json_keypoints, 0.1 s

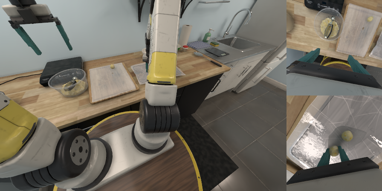R 584 -385 23, 5 -4 -100, -63 -77 0, 32. L 500 147 324, 0 0 -100, 0 -100 0, 110. Camera -63 -33 496, 62 -28 -73, -41 -91 0
{"right": {"points": [577.5, -380.0, 142.7, 600.2, -364.8, 23.0, 567.0, -405.4, 23.0]}, "left": {"points": [500.7, 146.9, 443.5, 500.4, 82.0, 323.5, 500.5, 212.0, 323.6]}}

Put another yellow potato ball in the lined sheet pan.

{"right": {"points": [577.7, -380.0, 142.8, 607.7, -356.1, 23.0, 559.5, -414.1, 23.1]}, "left": {"points": [500.5, 147.1, 443.5, 500.4, 82.1, 323.5, 500.4, 212.1, 323.5]}}
